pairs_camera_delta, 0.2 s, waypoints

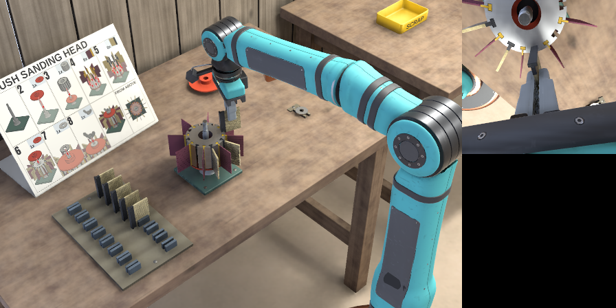R 0 -100 1727, 6 72 69, -34 -64 69, 3. Camera 2025, -3 -76 -65

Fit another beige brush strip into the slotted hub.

position x=+2 y=+10 z=+11 rotation rx=-0.4 ry=+0.0 rz=-0.2 grip=-3
